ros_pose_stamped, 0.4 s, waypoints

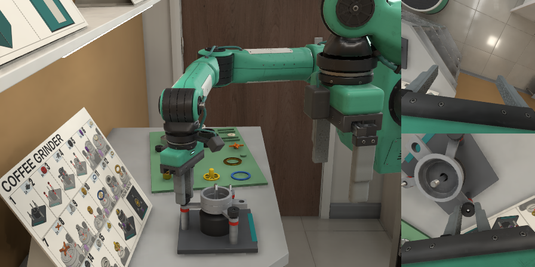R 596 158 978, 0 -1 -100, 58 81 -1, 24. L 430 559 1201, 0 0 -100, 0 100 0, 110. Camera 674 1087 1457, -12 -93 -34, -99 13 -3
right_pose: {position: {x: 0.5965, y: 0.1576, z: 0.9776}, orientation: {x: -0.307, y: -0.952, z: 0.003, w: 0.000}}
right_gripper: {position: 0.0243}
left_pose: {position: {x: 0.4298, y: 0.5587, z: 1.2011}, orientation: {x: 0.000, y: 1.000, z: 0.002, w: 0.001}}
left_gripper: {position: 0.1100}

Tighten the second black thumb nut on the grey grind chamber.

right_pose: {position: {x: 0.5965, y: 0.1577, z: 0.9770}, orientation: {x: -0.720, y: -0.693, z: 0.002, w: -0.003}}
right_gripper: {position: 0.0005}
left_pose: {position: {x: 0.4298, y: 0.5589, z: 1.2010}, orientation: {x: -0.002, y: 1.000, z: 0.002, w: 0.000}}
